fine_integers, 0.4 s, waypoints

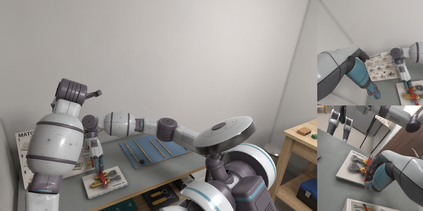R 745 236 76, 0 0 -100, -91 42 0, 35, tips 21 30 154, 34 86 155, 9 86 154. L 660 396 449, 24 -8 -97, -97 -4 -24, 119, tips 22 14 152, 30 -130 154, 6 -130 154. Base. Camera -164 690 884, 64 -65 -40, -70 -71 3
74508,23620,7584,-16922,26418,10,3490,2111,3045,15356,3362,8581,15454,901,8569,15436,65960,39646,44919,-21564,20998,-3507,11900,2151,1368,15189,2992,-12964,15358,582,-13014,15448,0,0,0

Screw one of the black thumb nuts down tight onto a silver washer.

74468,23629,7551,-16869,26464,-27,2176,2111,3638,15356,3363,7841,15457,899,7828,15438,65922,39702,44923,-21565,20998,-3517,11900,2150,1368,15189,2991,-12964,15358,582,-13014,15448,-16,-6,3
